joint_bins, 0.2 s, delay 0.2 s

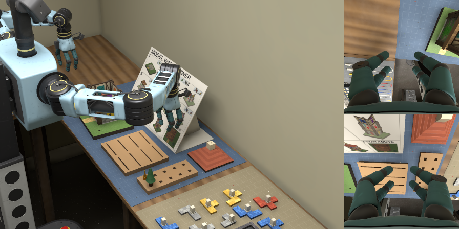R joints 102 62 -105 105 -85 84 -47, 465 -279 153, -1 1 -100, -1 -100 -1, 34, tips 19 -25 131, 19 25 131, -19 25 131, -19 -25 131. L joints 120 92 -113 136 -85 95 -43, 329 318 190, 0 0 -100, 5 -100 0, 50, tips 19 33 131, 19 -33 131, -19 -33 131, -19 33 131. Torso joints 692. Base. Camera -499 -1705 1305, 48 69 -54, 82 -57 0

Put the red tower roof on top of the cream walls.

118 113 130 83 132 124 100 78 128 128 128 128 128 128 128 128 128 128 128 128 128 128 128 128 128 128 128 114 128 128 128 128 128 128 128 128 128 128 128 128 128 128 128 128
